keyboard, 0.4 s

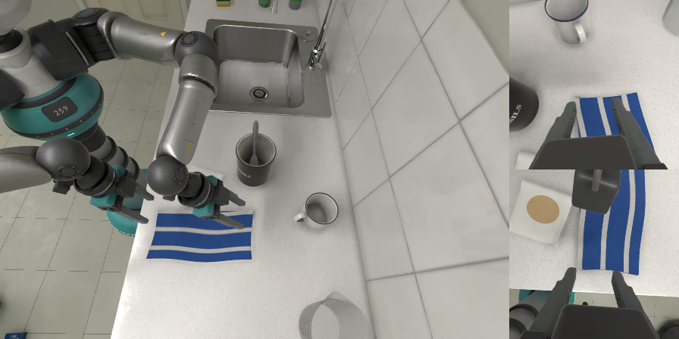R -220 587 199, 26 96 -2, -4 -1 -100, 47. L 3 590 190, 56 83 -2, -5 0 -100, 47. Camera 698, 6 88 47, 100 -7 0

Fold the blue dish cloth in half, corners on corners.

R> a8 r39 s24 z3 L> a14 r35 s23 z3
